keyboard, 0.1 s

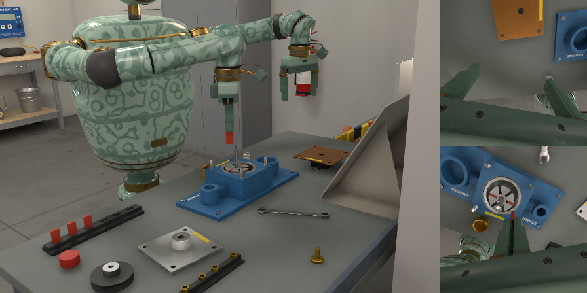R 12 298 1083, -1 100 1, -6 1 -100, 4. L 237 279 1358, 0 100 0, -87 0 -49, 103. Base. Camera 491, -1 31 95, 100 4 0

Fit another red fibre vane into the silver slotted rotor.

R> d13 f1 w6 e2 x4
